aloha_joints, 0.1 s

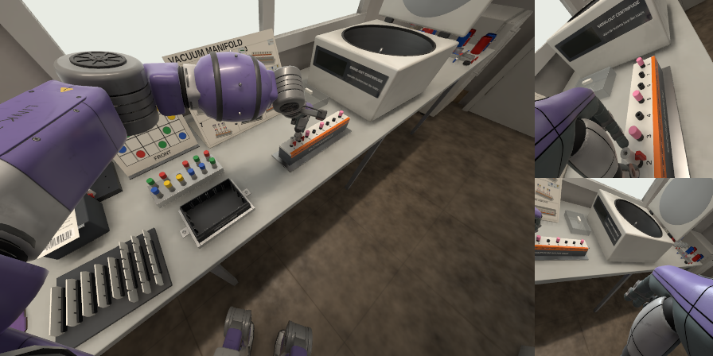R joints 48 77 33 131 90 -108 35, 358 -352 1114, 0 0 -100, 100 0 0, 96, tips 15 -12 123, 21 106 124, 4 106 125, -13 107 122. L joints 115 22 -98 82 52 -55 61, 641 5 859, 4 -3 -100, -97 25 -4, 12, tips 15 -28 124, 15 -66 125, 7 -44 73, -10 -40 64. Torso joints 374. Base. Head 12 54. Camera 174 15 1243, 57 12 -81, 21 -98 0
[2.002, 0.387, -1.705, 1.439, 0.911, -0.955, 1.061, 0.12, 0.015, -0.028, 0.124, 0.015, -0.066, 0.125, 0.007, -0.044, 0.073, -0.010, -0.040, 0.064, 0.843, 1.344, 0.582, 2.286, 1.562, -1.891, 0.613, 1.00, 0.015, -0.012, 0.123, 0.021, 0.106, 0.124, 0.004, 0.106, 0.125, -0.013, 0.107, 0.122, 0.374, 0.000, 0.000, 0.000, 0.208, 0.948]

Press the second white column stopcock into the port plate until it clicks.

[2.014, 0.381, -1.701, 1.430, 0.941, -0.964, 1.032, 0.13, 0.015, -0.028, 0.124, 0.015, -0.066, 0.125, 0.007, -0.044, 0.073, -0.010, -0.040, 0.066, 0.843, 1.343, 0.583, 2.286, 1.562, -1.892, 0.613, 1.00, 0.015, -0.012, 0.123, 0.021, 0.106, 0.124, 0.004, 0.106, 0.125, -0.013, 0.107, 0.122, 0.374, 0.000, 0.000, 0.000, 0.211, 0.947]
